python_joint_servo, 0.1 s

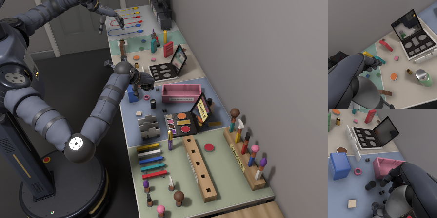R joints 60 59 -52 114 74 -69 17, 524 -212 969, -3 7 -100, 85 53 2, 23, tips 15 20 124, 16 72 125, 6 44 73, -10 40 65, -21 39 59. L joints 81 53 -58 120 64 -97 58, 512 210 1064, 0 0 -100, -100 0 0, 96, tips 15 12 123, 21 -106 124, 4 -106 125, -13 -107 122, -28 -104 102. Torso joints 652. Base. Camera 309 -1076 1735, 24 67 -70, 93 -37 -4
right.servo_j([1.055, 1.037, -0.900, 1.982, 1.298, -1.212, 0.302])
right.gripper.move(0.023)
right.move_thumb(0.015, 0.020, 0.124)
right.move_index(0.016, 0.072, 0.125)
right.move_middle(0.006, 0.044, 0.073)
right.move_ring(-0.010, 0.040, 0.065)
right.move_little(-0.021, 0.039, 0.059)
left.servo_j([1.411, 0.923, -1.007, 2.098, 1.119, -1.690, 1.013])
left.gripper.move(0.096)
left.move_thumb(0.015, 0.012, 0.123)
left.move_index(0.021, -0.106, 0.124)
left.move_middle(0.004, -0.106, 0.125)
left.move_ring(-0.013, -0.107, 0.122)
left.move_little(-0.028, -0.104, 0.102)
torso.move(0.652)
base.move(0.000, 0.000, 0.000)

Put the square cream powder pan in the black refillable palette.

right.servo_j([0.990, 1.041, -0.905, 1.939, 1.390, -1.134, 0.093])
right.gripper.move(0.021)
right.move_thumb(0.015, 0.021, 0.124)
right.move_index(0.016, 0.070, 0.125)
right.move_middle(0.006, 0.044, 0.074)
right.move_ring(-0.010, 0.041, 0.066)
right.move_little(-0.021, 0.039, 0.060)
